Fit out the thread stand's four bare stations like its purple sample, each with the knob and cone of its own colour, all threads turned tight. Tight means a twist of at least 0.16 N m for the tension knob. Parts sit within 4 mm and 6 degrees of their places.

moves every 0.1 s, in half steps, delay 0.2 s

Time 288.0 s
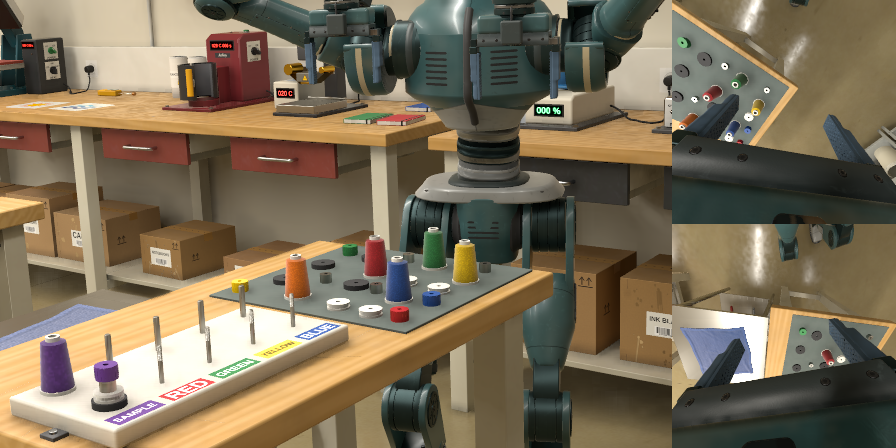C513 R501549755501600500596499471110e443508800 L570553692500600499596500472110e640499718

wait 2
B500502498
B501504497
B502507495
B502509494
B502511492
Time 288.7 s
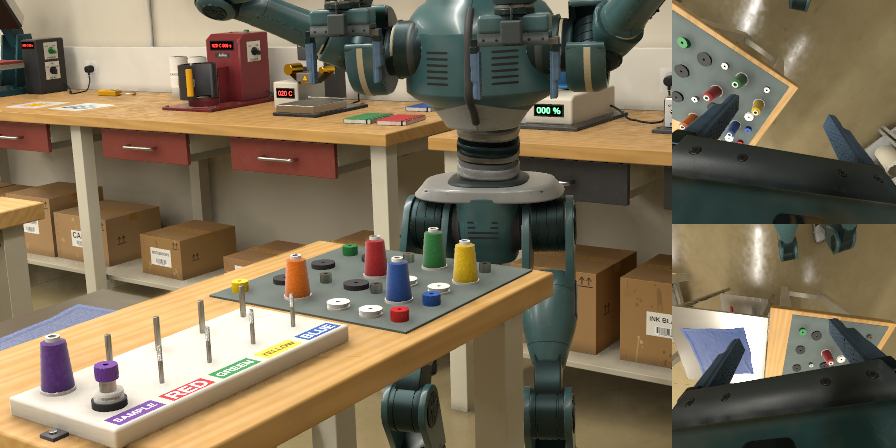C513 R502549755501600500595499470110e444508800 L570553692500600499596500471110e641499717

B502512490
B503514489
B504516487
B504519486
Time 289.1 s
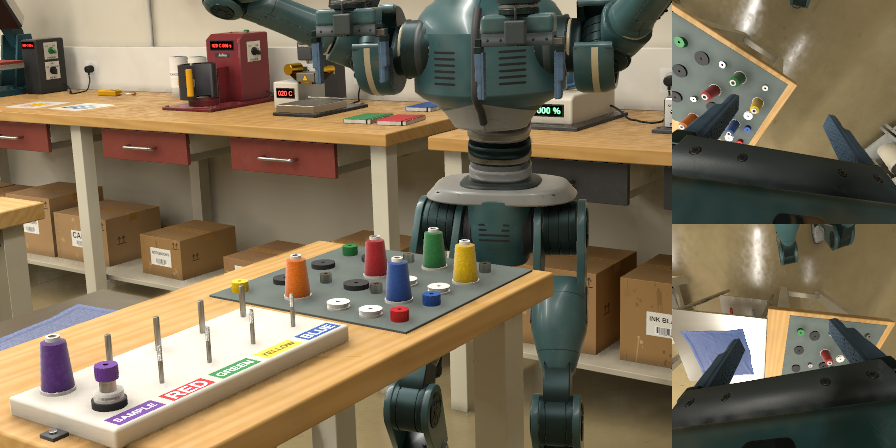C513 R505549754501600500595499468110e447508801 L571553690500600499595500469110e642499714

B505521484
B505522483
B505524481
B506526480
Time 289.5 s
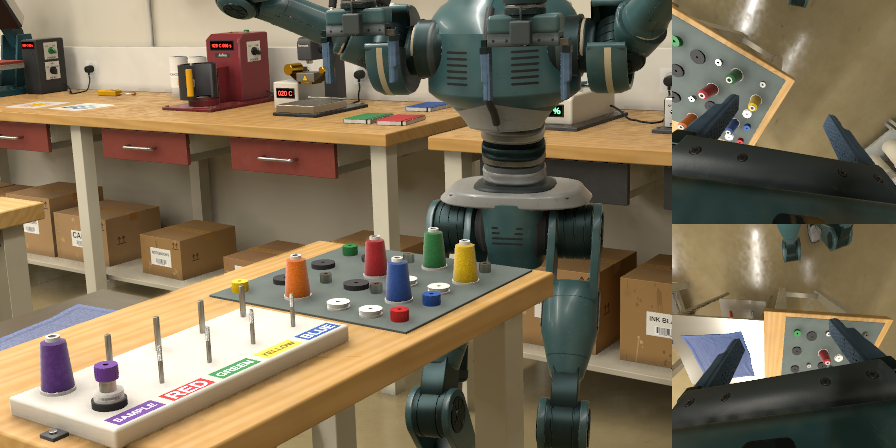C513 R510549753501600500593499464110e454508802 L573553686500600499594500465110e645499707

B506528479
B507529478
B507530477
B507532475
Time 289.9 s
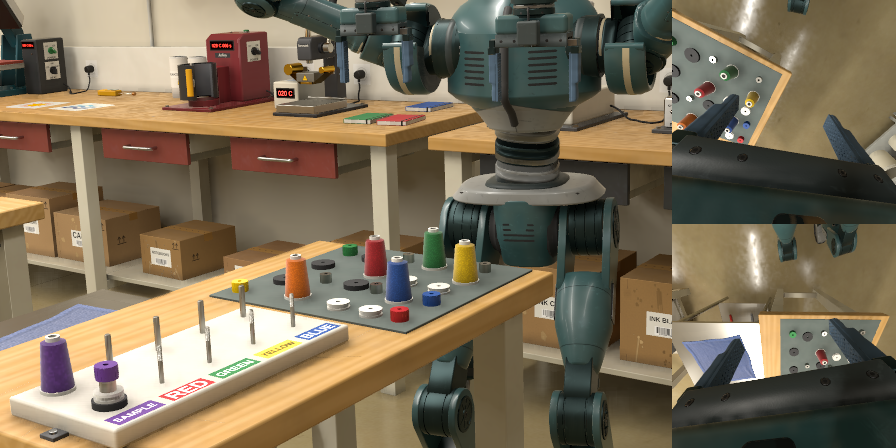C513 R516550751501600500591499458110e463508803 L575553680500600499591500459110e648499698

B507533474
B508534473
B509536473
B509537472
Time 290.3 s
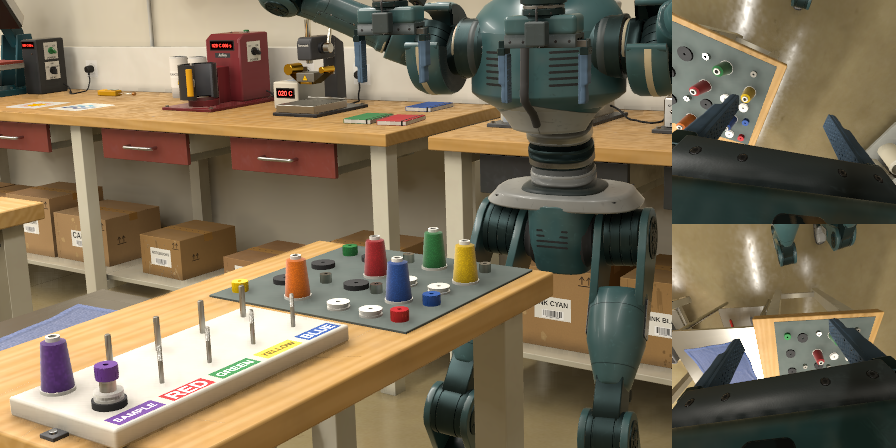C513 R524549748501600500588499452110e474508804 L578553673500600499588500453110e652499686

B509538471
B509539470
B509539469
B509540469
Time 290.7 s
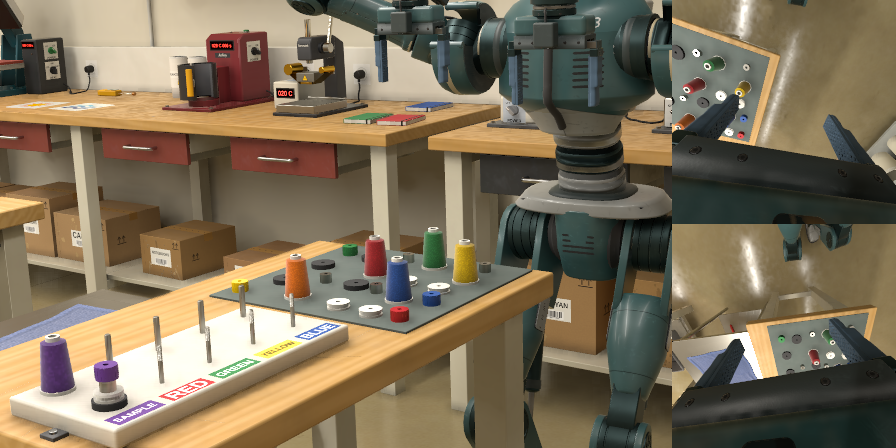C513 R534549744501600500583499444110e491508804 L580553664500600499583500445110e655499667

B510541468
B510542468
B510542468
B510542468
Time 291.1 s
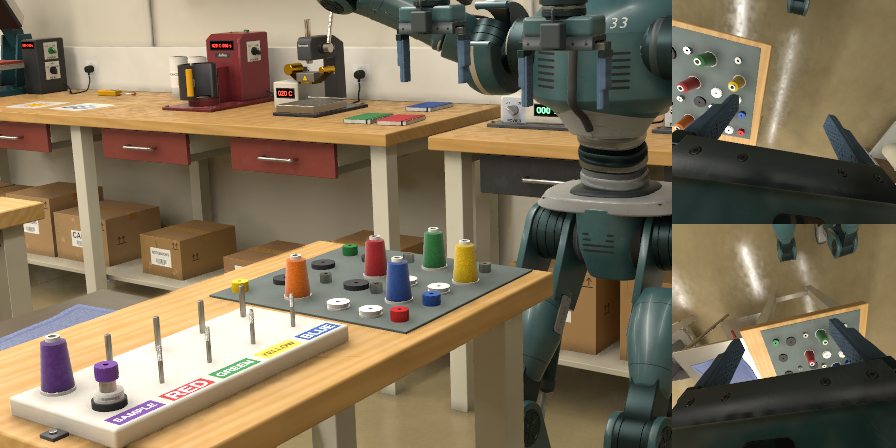C513 R542549739501600500578499437110e502508803 L582553656500600499579500438110e657499655

B510542467
B510542467
B510542468
B510542468
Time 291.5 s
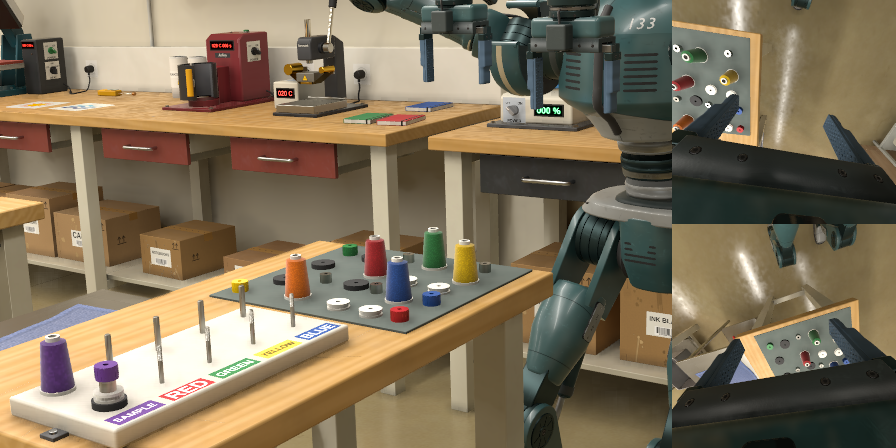C513 R550550733501600500572499430110e517508800 L582553646500600500572500431110e657499638

B510542468
B510541468
B510541468
B510541468
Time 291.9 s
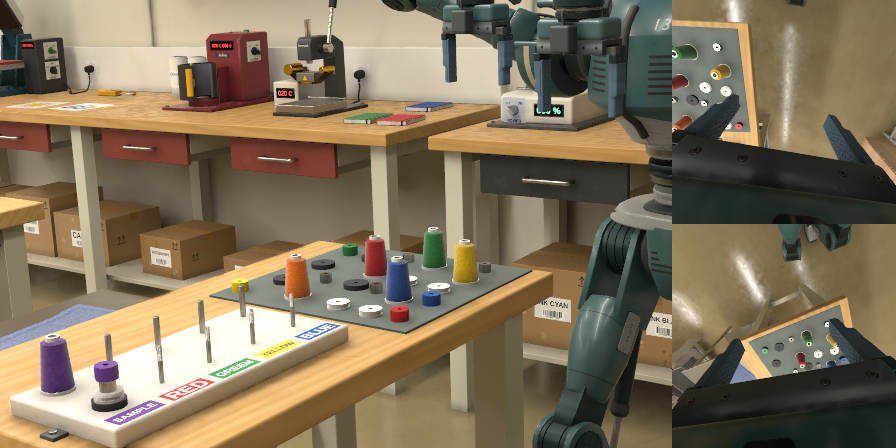C513 R559550725501600500565499424110e532508796 L582553636500600500566500424110e656499622

B509540469
B509539470
B509538471
B509537471
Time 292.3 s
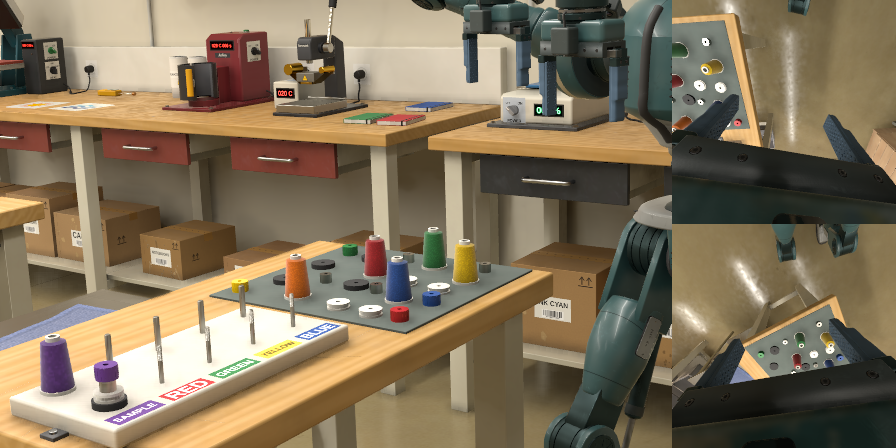C513 R566549718501600500557499418110e546508790 L581553627500600500558500419110e653499606

B508536472
B508535473
B508534474
B508533475
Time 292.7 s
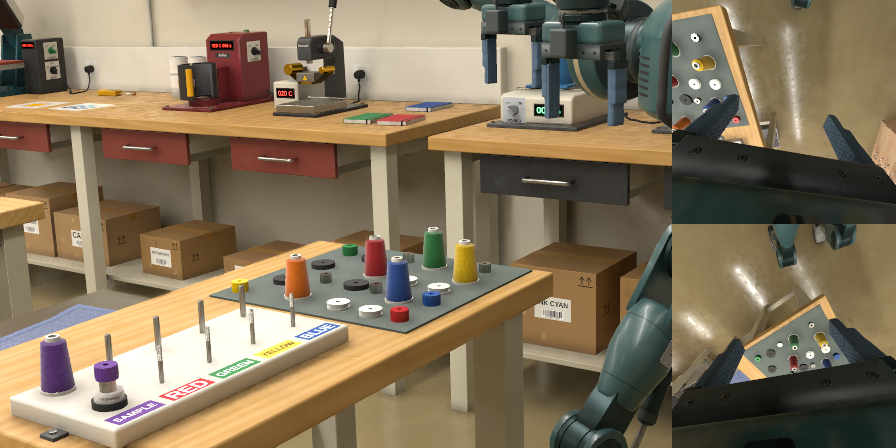C513 R572550711501600500550499414110e558508784 L580553618500600500551500414110e649499591

B507531476
B507530477
B506528478
B506526479
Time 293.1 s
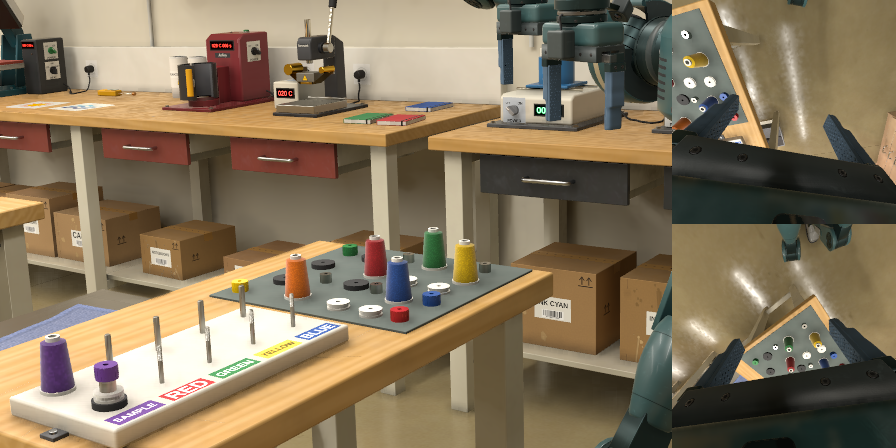C513 R576550704501600500544499410110e568508778 L578553611499600500545500411110e645499579

B505525481
B505523482
B505521484
B505519485
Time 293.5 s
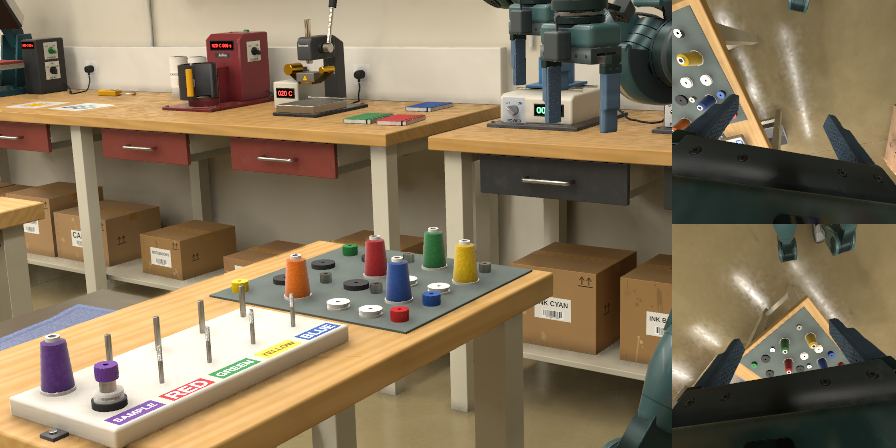C513 R580550698501600499539499408110e576508772 L576553606499600500540500408110e641499569

B504518487
B503516488
B503514489
B502511491
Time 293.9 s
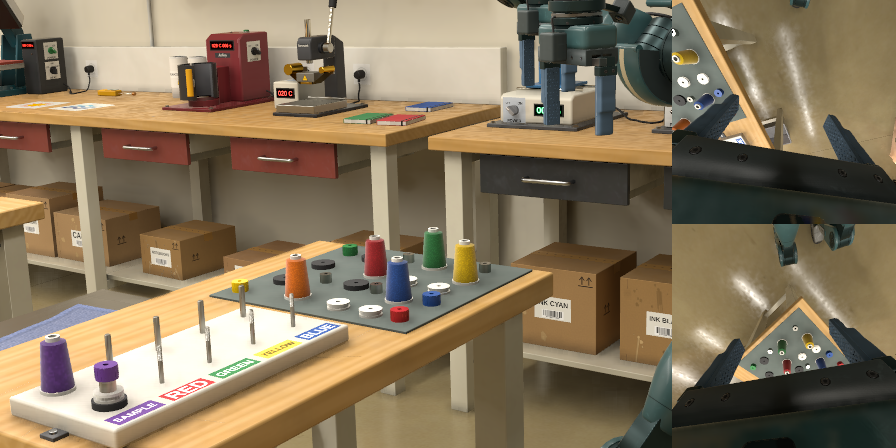C513 R582550694501600499535499406110e582508768 L574553601499600500536500407110e637499562

B502509493
B502507495
B501506496
B500503497
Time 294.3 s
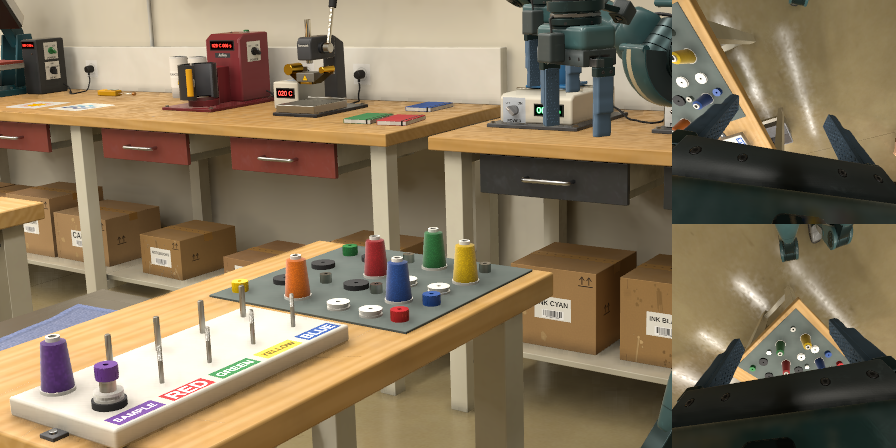C513 R583550691501600499532499405110e585508765 L573553599499600500533500406110e635499557

B500502499
B502502499
B505504498
B507508497
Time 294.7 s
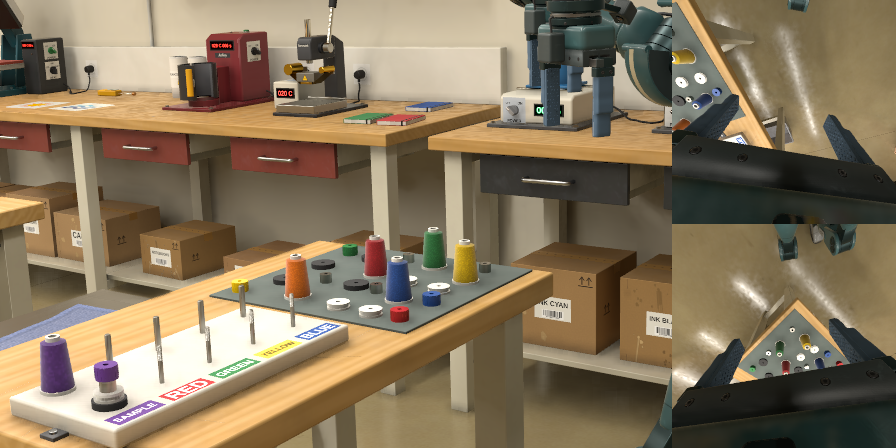C513 R584549690501600499532499405110e586508764 L573553599499600500533500406110e635499556

B510511496
B513514494
B516517493
B518520492
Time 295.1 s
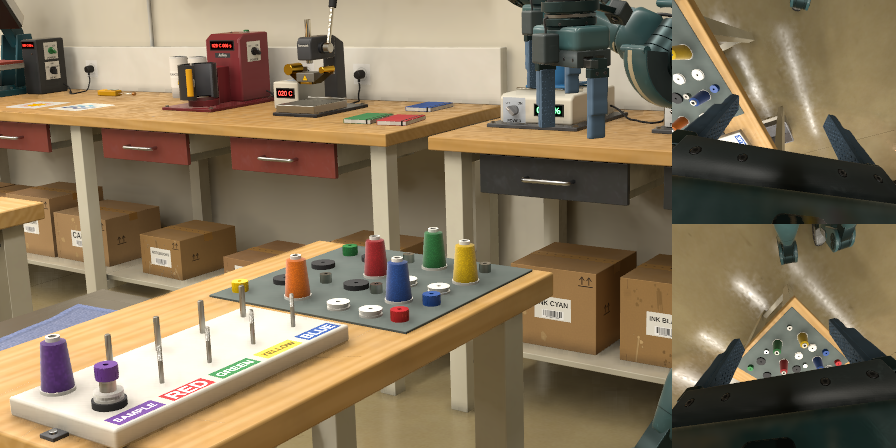C513 R582549687501600499531499405110e585508761 L570553595499600500532500405110e632499553

B520522491
B523524490
B525527489
B527529488
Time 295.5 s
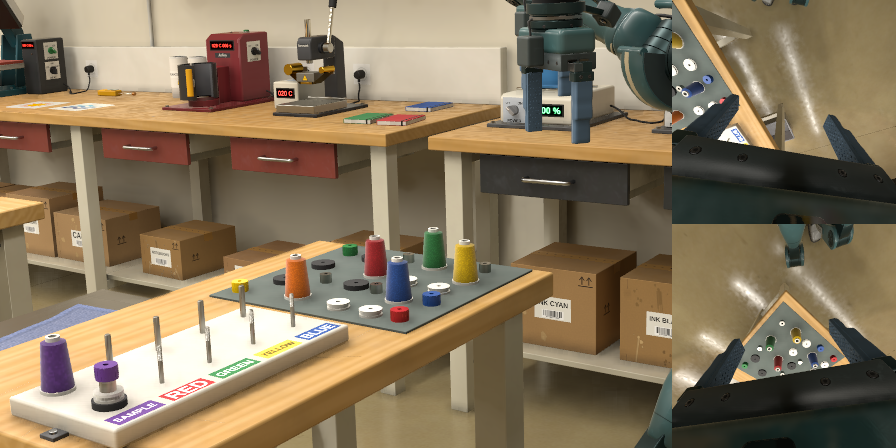C513 R578549679501600499529499404110e583508753 L564553587499600500530500404110e625499544

B529531487
B531533487
B532535486
B534537485
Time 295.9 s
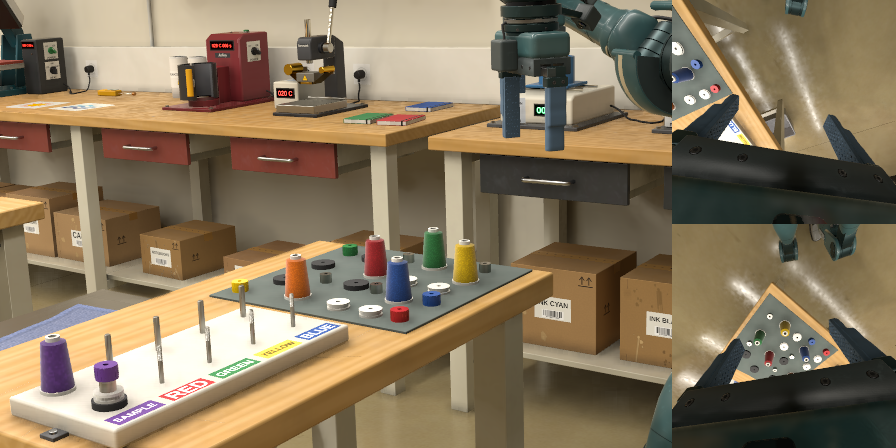C513 R571549666500600499525499403110e579508742 L554553576499600500526500403110e614499531

B535538484
B536539484
B537539484
B538540484
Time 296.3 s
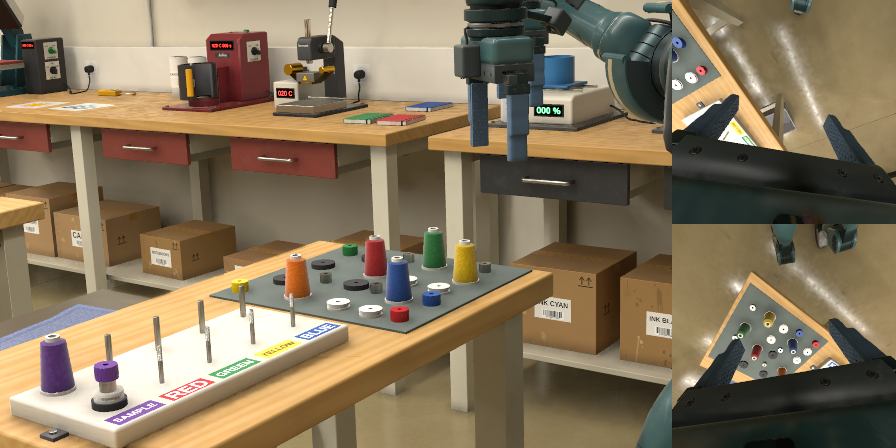C513 R563549651501600499521499402110e574508726 L541553561499600500522500402110e600499514

B538540484
B538541483
B538541483
B538541483
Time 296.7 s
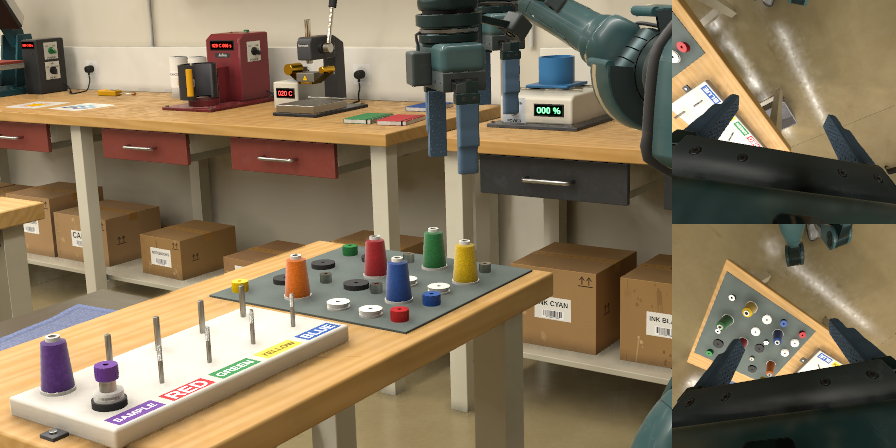C513 R552550636501600499516499401110e567508710 L526553547499600500517500402110e583499497

B538540484
B537539484
B536538484
B535537485
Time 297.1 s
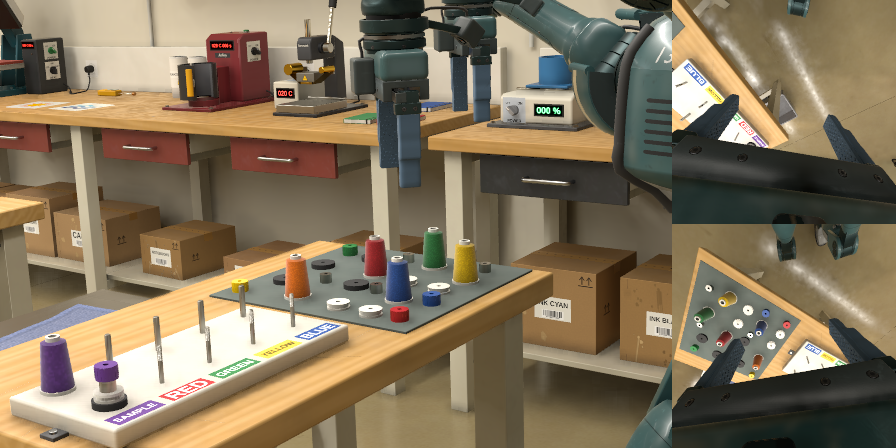C513 R540550618500600499511499401110e558508690 L509553531499600500512500401110e561499476

B534536485
B532535486
B530533487
B529531488
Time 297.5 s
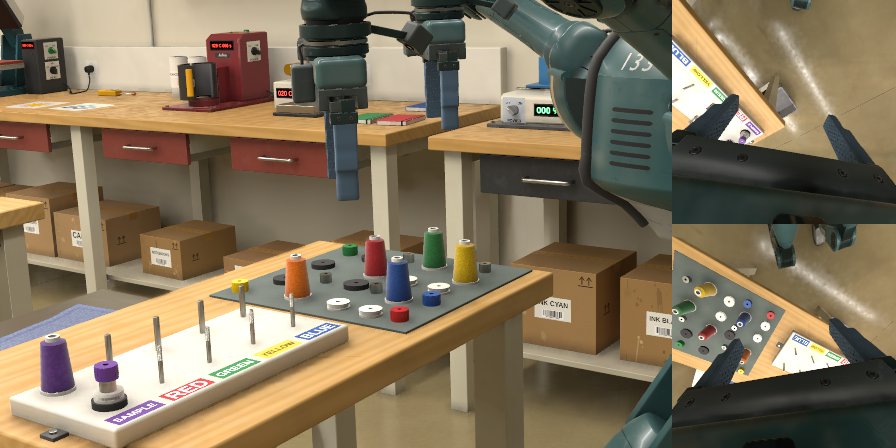C513 R530550607500600499507499400110e552508679 L496553521499600500508500400110e548499466

B527529488
B525526489
B522524490
B520522491
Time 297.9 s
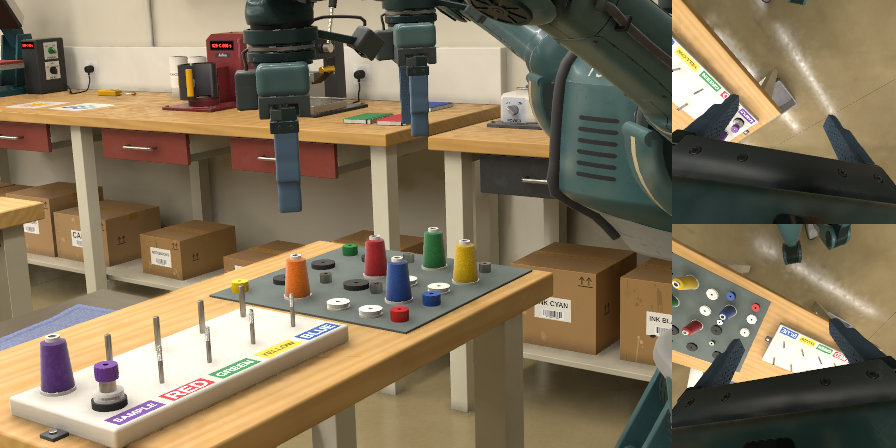C513 R521550596500600499503499400110e545508667 L484553511499600500505500400110e533499454

B518519492
B515516493
B512513495
B510511496
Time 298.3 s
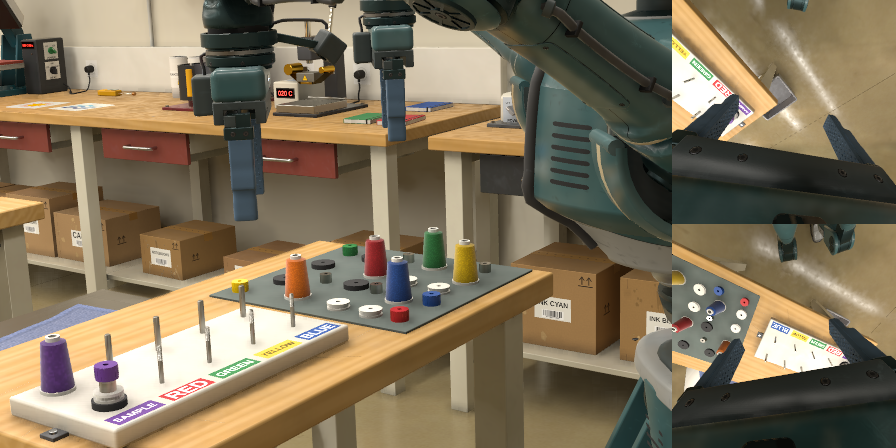C513 R514549589500600499501499400110e540508659 L475553505499600500502500400110e522499446

B507508497
B504505498
hold
hold
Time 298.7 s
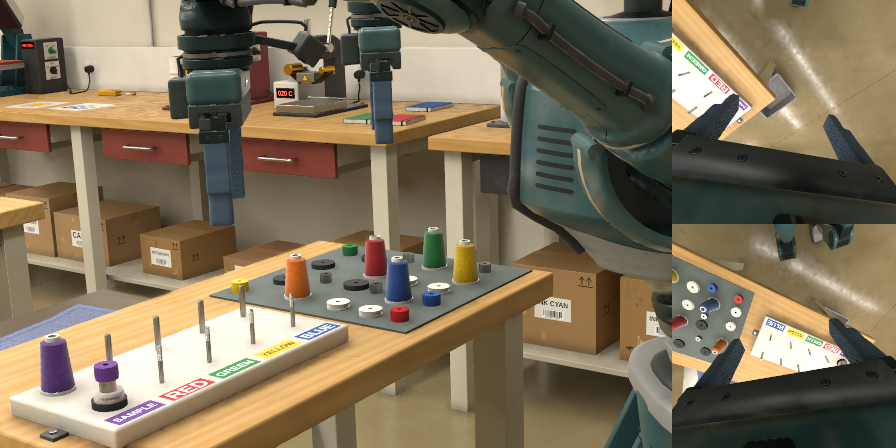C513 R511550585501600499500499400110e537508655 L471553502500600500501500400110e517499442

hold
hold
R498500508500504500489
R497500523500508500478
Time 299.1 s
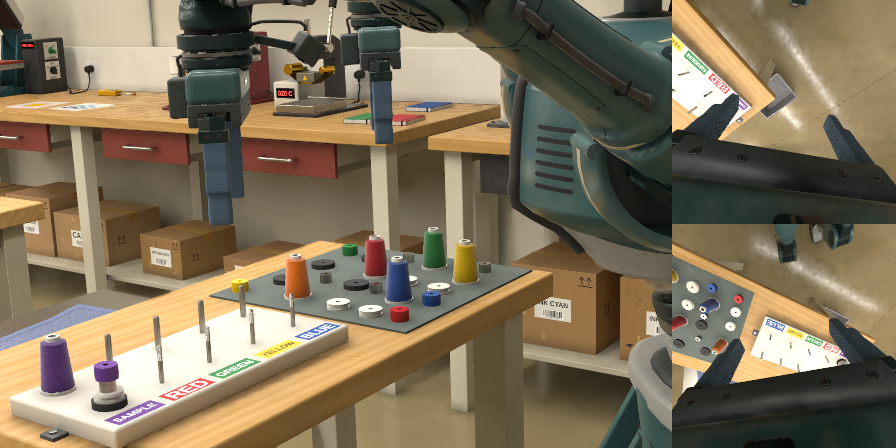C513 R511550585500600499500499400110e537508654 L471553502499600500501500400110e516499442

R493500551500514500500
R490500578500518500479
R488500598500520500500
R489504602500520500487
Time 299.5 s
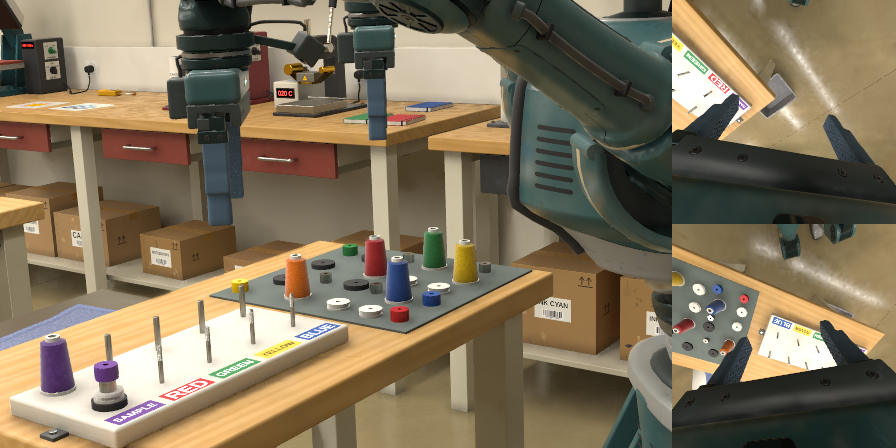C513 R510550595500600499491499400080e543514660 L471553502499600500501500400110e516499442

R488520600501520502500
R487536596503520501490
R487552592502518499500
R489562588502516499491
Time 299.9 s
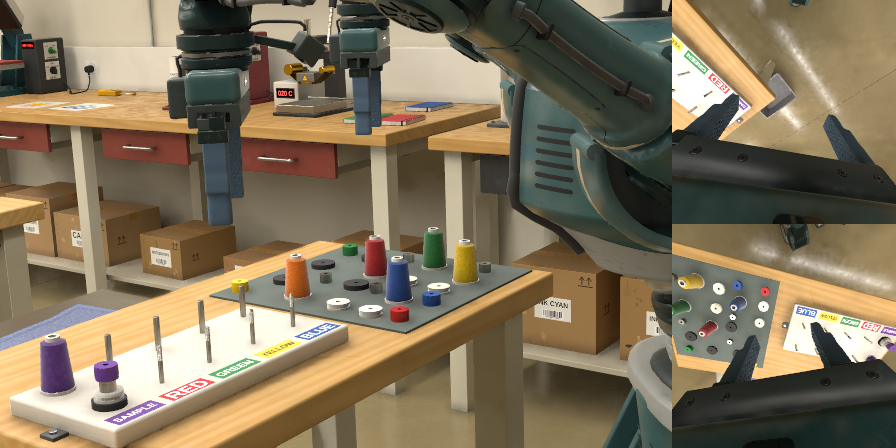C513 R508552613500600499478499402063e552524666 L471553502499600500501500400110e516499442

R490566585501516502500
R489566583501516502500
R489566583500516500500
R488566582502516499500
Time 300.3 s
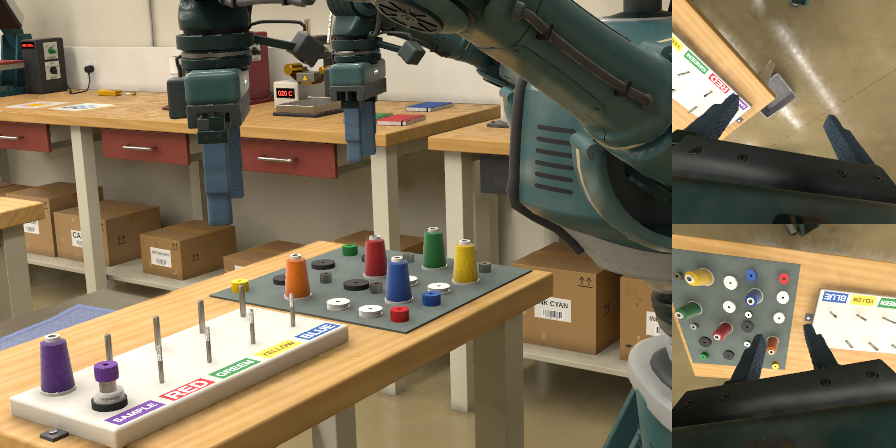C513 R505567634500600499465499406050e566538670 L471553502499600500501500400110e516499442

R488566582503516501500
R489566583501516502500e531526498
R491568582501518502500e523526496
R489568579501518502500
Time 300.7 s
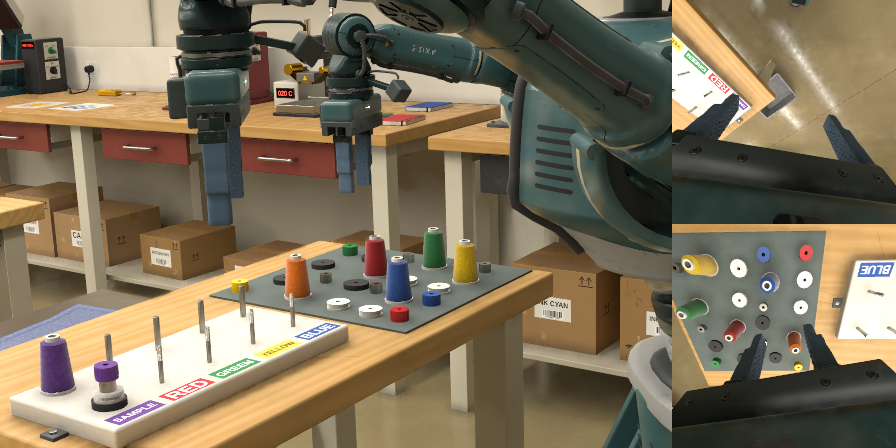C513 R504579649501600499455500410050e572542670 L471553502499600500501500400110e516499442

R490574562501516502500
R494582545500512500500
R496584525500508500500
R498578508
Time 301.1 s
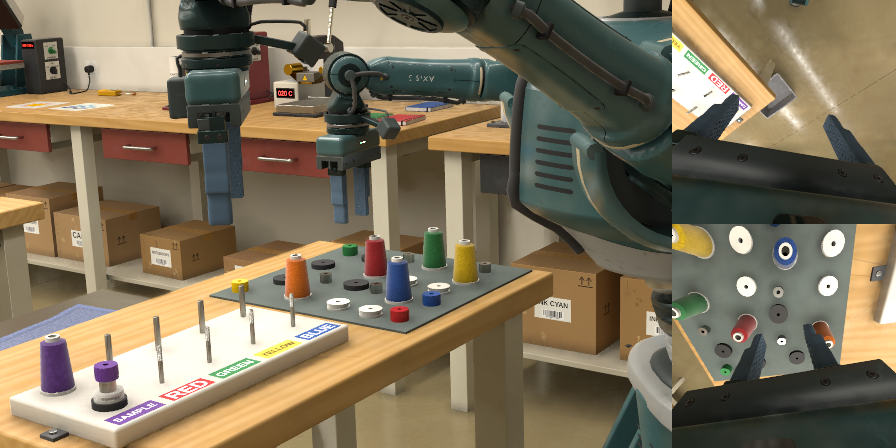C513 R502595664500600499445499417050e576545670 L471553502499600500501500400110e516499442

R499558498
R499536498
R500516500
hold
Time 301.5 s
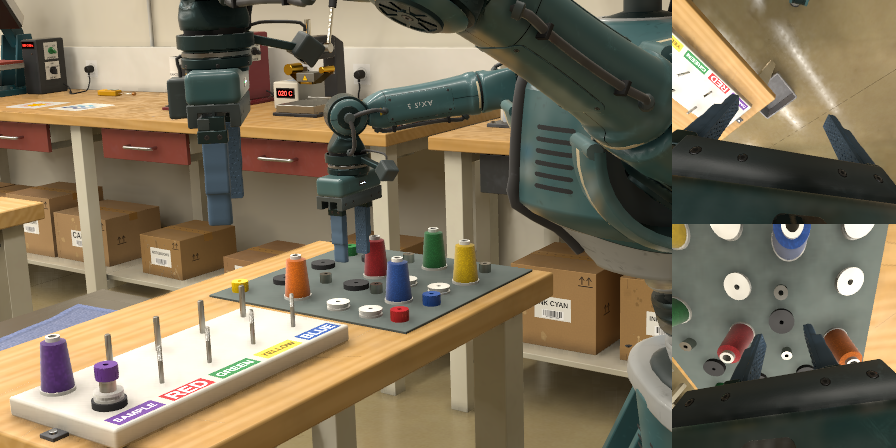C513 R502609666501600499443500418050e576545670 L471553502499600500501500400110e516499442

hold
hold
R503512501
R505526501
R505536501
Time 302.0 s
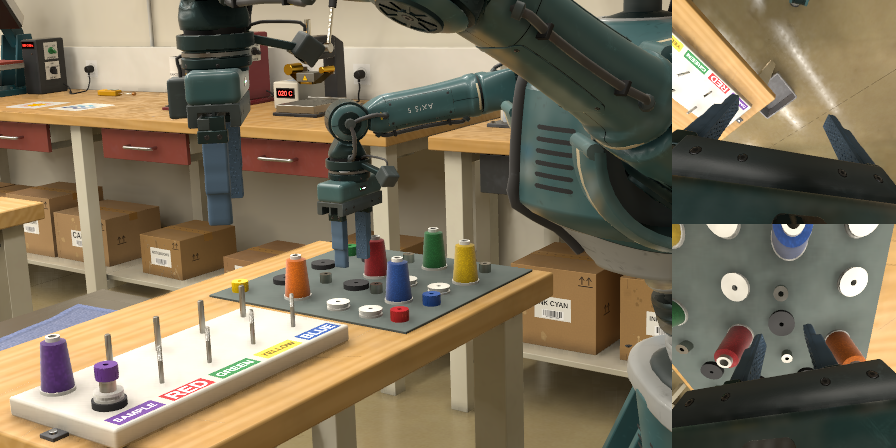C513 R502611666500600499443500418050e576545670 L471553502499600500501500400110e516499442

R503538501
R500532500
R499522498
R499512498
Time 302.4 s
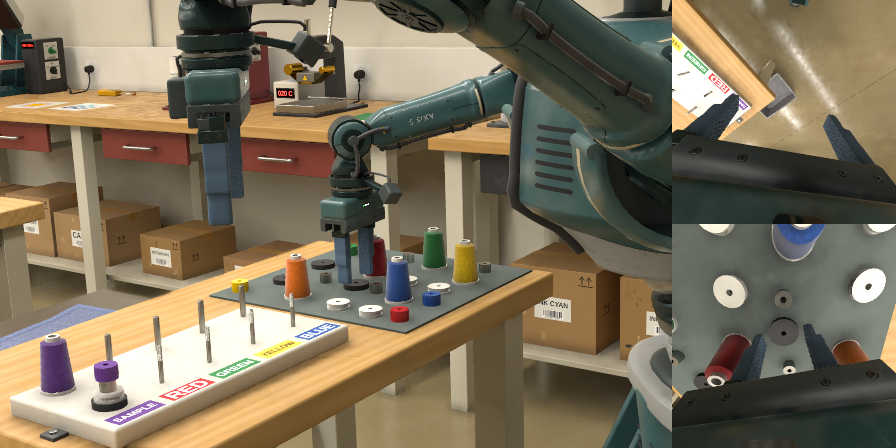C513 R503618666500600500443500418050e575545670 L471553502499600500501500400110e516499442

R500508500
hold
hold
R500498500500500500460
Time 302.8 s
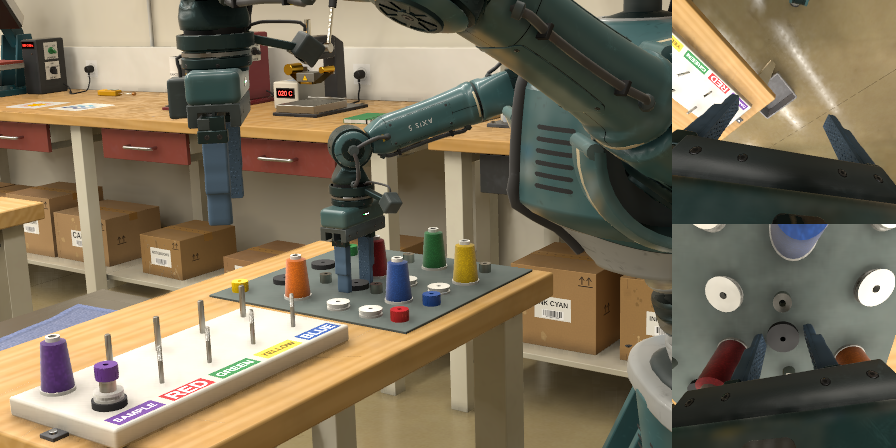C513 R503620666500600500443500418050e574544670 L471553502499600500501500400110e516499442

R500498500500500500460
R500500500500500500460
R500500500500500500460
hold
hold
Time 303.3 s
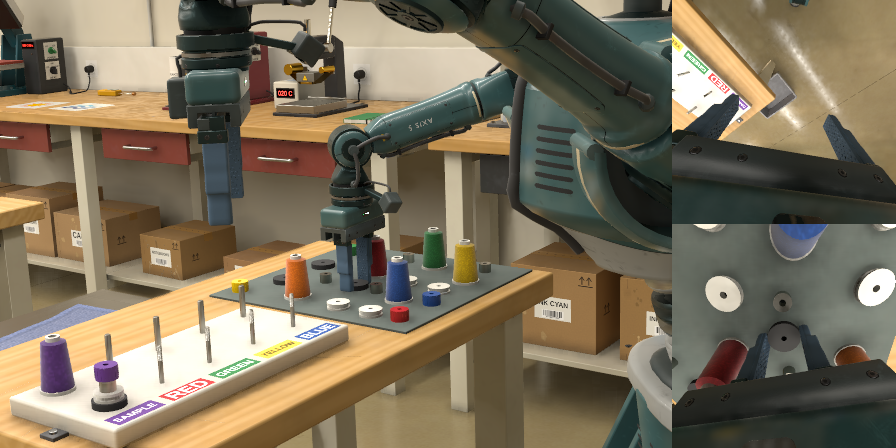C513 R503620666500600500443500418039e574544670 L471553502499600500501500400110e516499442

R500484500
R499464498499500498500
R495434491
R490414480500502500500
R477414458500506500500
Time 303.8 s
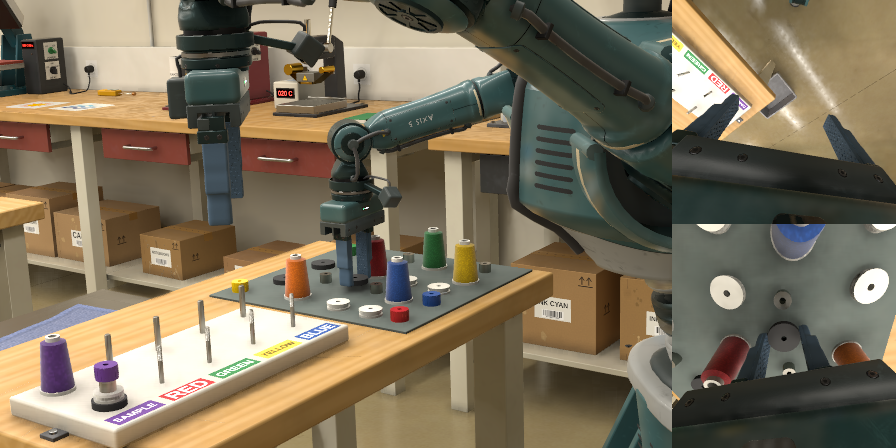C513 R502617666500600499443500418039e575544670 L471553502499600500501500400110e516499442

R465432437500510500500
R455462417500512500500
R450486409500514500500
R449498402499516498500
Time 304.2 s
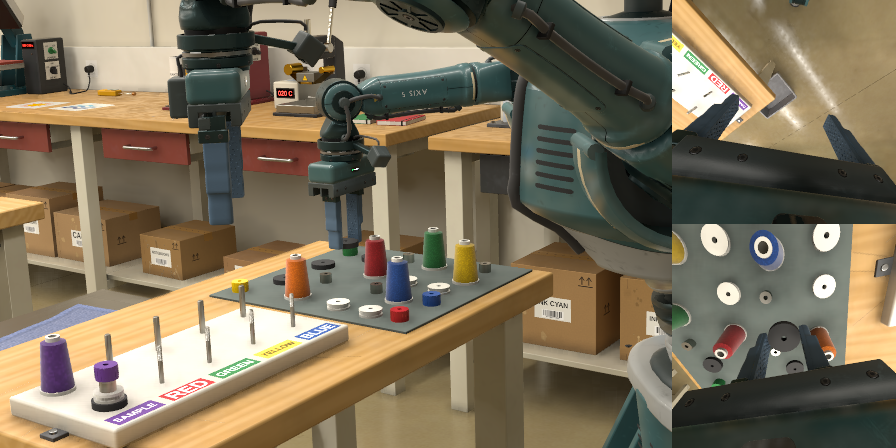C513 R498601658500600499440500420039e572542670 L471553502499600500501500400110e516499442

R447500403497516499500
R449500402498514501500
R450500404498514501500
R450500404500514500500
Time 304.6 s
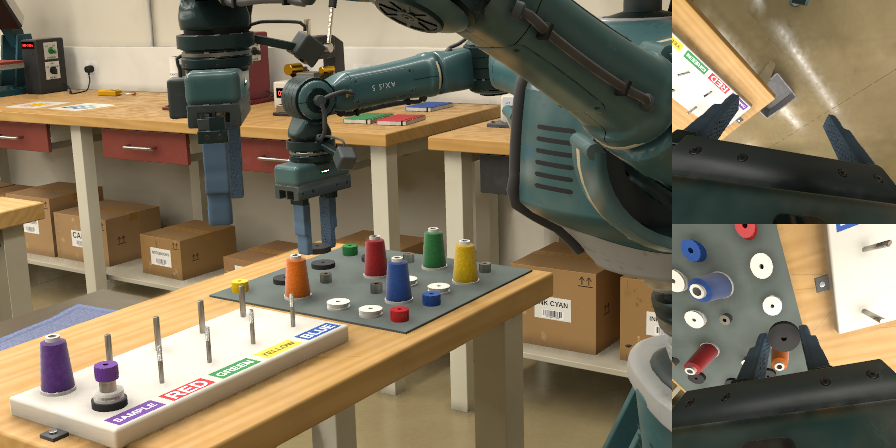C513 R487599639501600499431500427039e555536668 L471553502499600500501500400110e516499442

R448500405500516500500
R448500405498514501500e413478452
R448500405498514501500e416478445
R448500405500514500500
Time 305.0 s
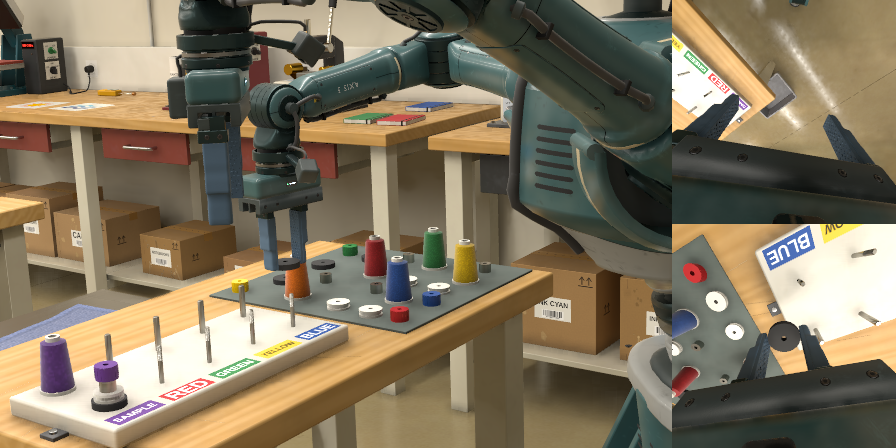C513 R476598619501600500424501435039e536532661 L471553502499600500501500400110e516499442

R447500403500516500500
R447500403498516501500
R448500405499514503500
R448498405501514502500
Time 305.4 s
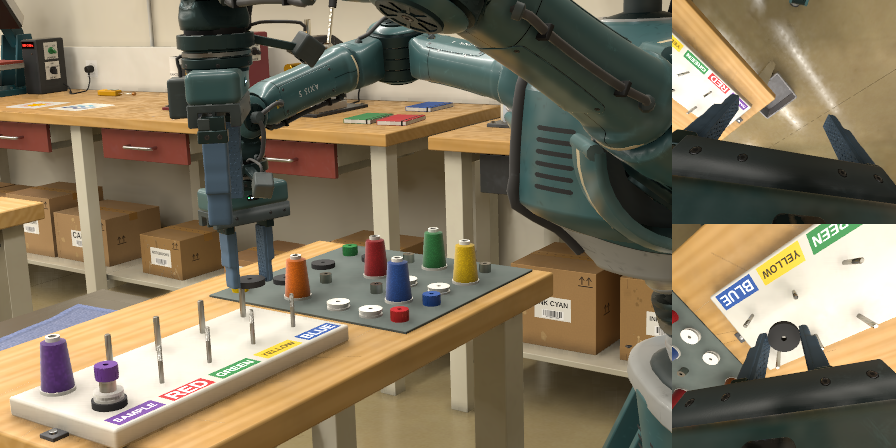C513 R465598599501600499418501443039e519529648 L471553502499600500501500400110e516499442

R448500405500514500500
R448500405498514501500e449498410
R449500407498514501500
R452498415501514502500
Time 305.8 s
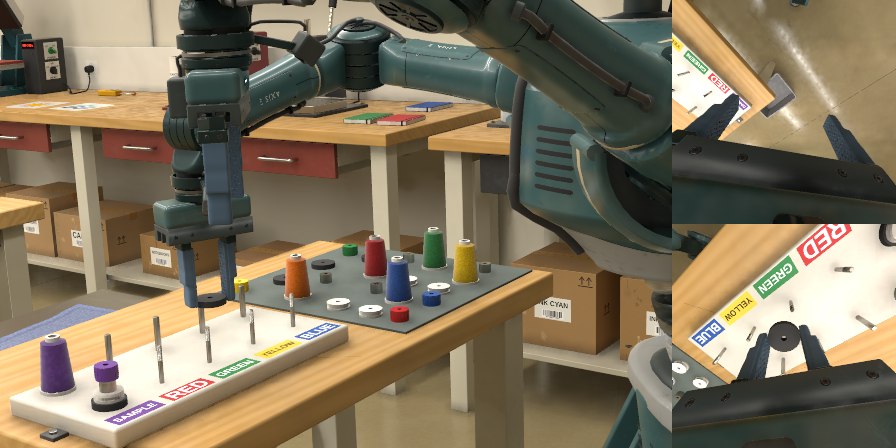C513 R454598579501600500412501452039e505529631 L471553502499600500501500400110e516499442

R460502426500512500500
R474512453
R488518479499504503500
R495512496
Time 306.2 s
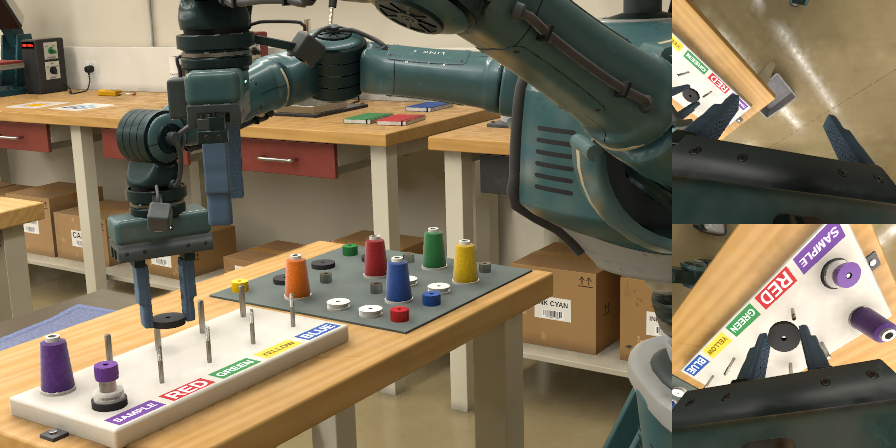C513 R444598561501600499408501461039e497530612 L471553502499600500501500400110e516499442

R499504498500500500500
hold
hold
R499508503
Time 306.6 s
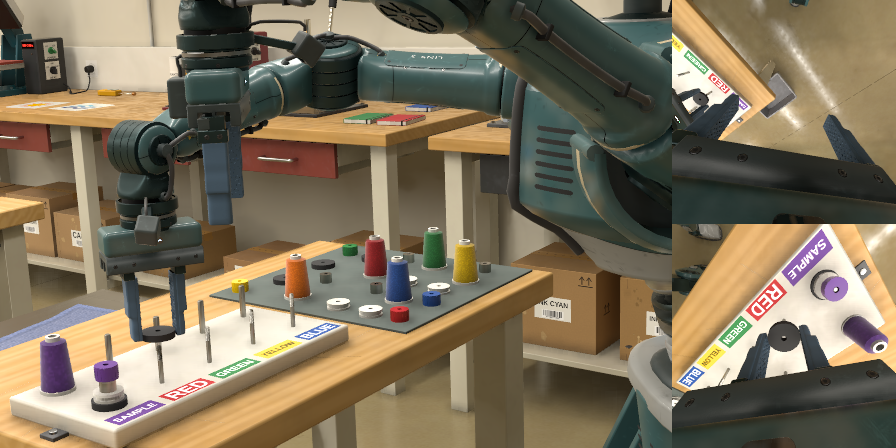C513 R443601558500600499407500463039e496532609 L471553502499600500501500400110e516499442

R500514504
R499514503503500501500
R500510500
R500508500
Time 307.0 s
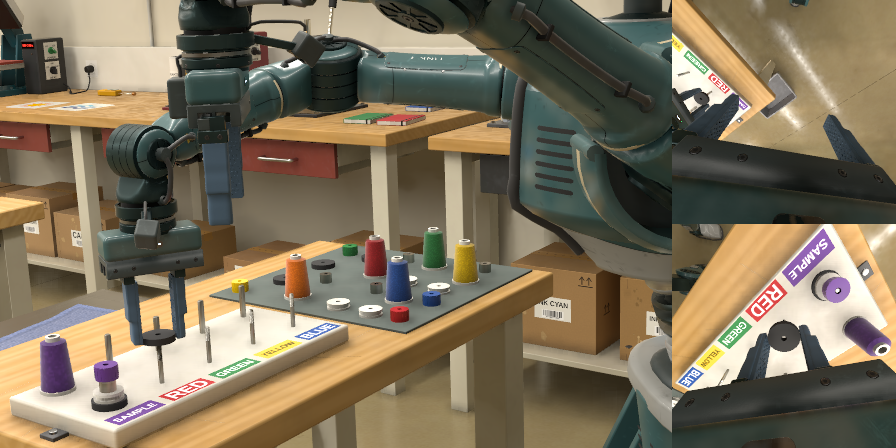C513 R443602558501600499407500463039e496533609 L471553502499600500501500400110e516499442

R501510502
hold
hold
hold
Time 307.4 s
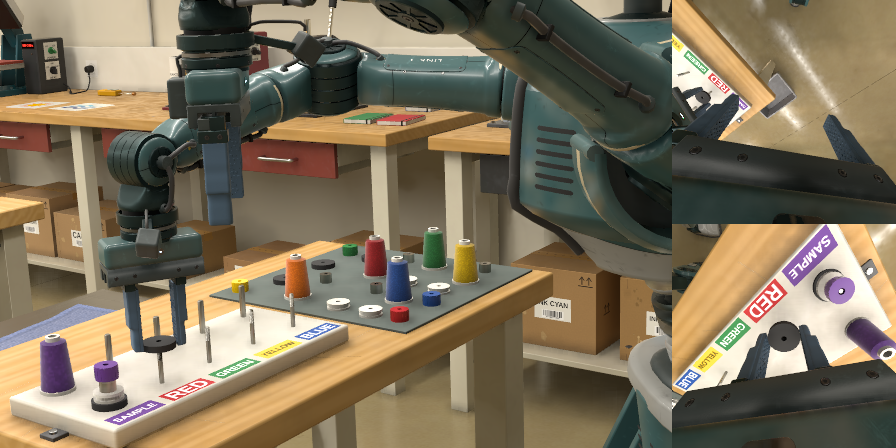C513 R443604558500600501407500463039e496534608 L471553502499600500501500400110e516499442

R500512500
R498526501
R500540500
R500540500
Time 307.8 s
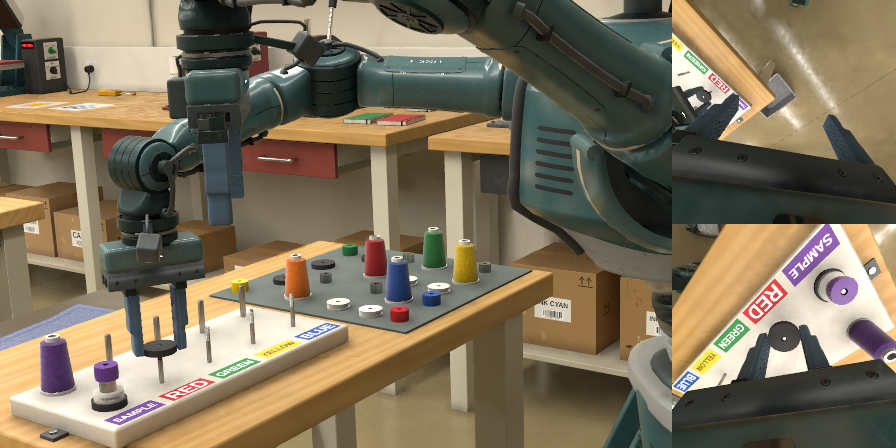C513 R443606558500600501407500463039e496534608 L471553502499600500501500400110e516499442

R500534500
R500524500
R500514500
R500508500500500500510
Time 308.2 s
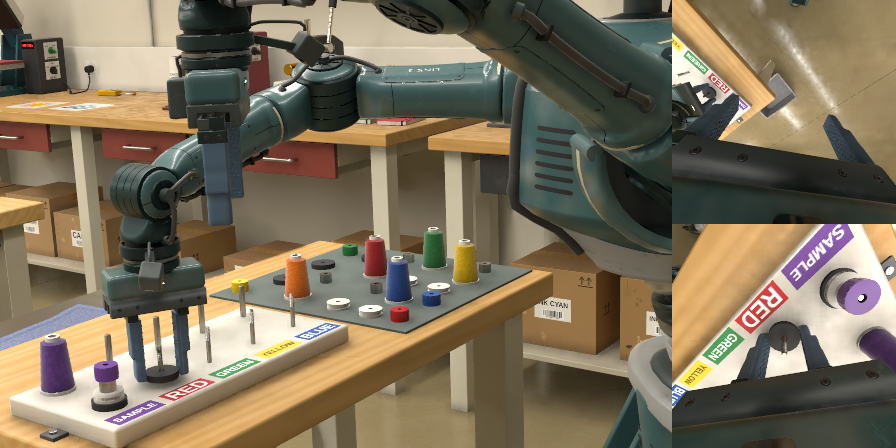C513 R443614559500600501407500463039e495539608 L471553502499600500501500400110e516499442

R500502500500500500509
hold
R500500500
hold
